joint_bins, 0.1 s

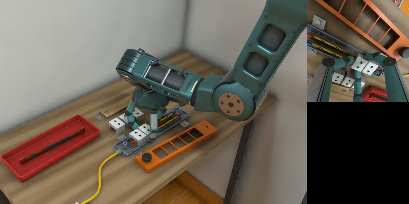R joints -16 6 85 -37 -99 -80, 401 29 26, 0 4 -100, -4 100 4, 38, tips 0 -19 150, 27 16 153, -27 15 153. Torso joints 734. Base. Camera -174 577 733, 57 -56 -61, -67 -74 5

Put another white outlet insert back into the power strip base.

128 128 128 128 128 128 86 128 123 129 131 130 128 125 130 128 128 128 128 128
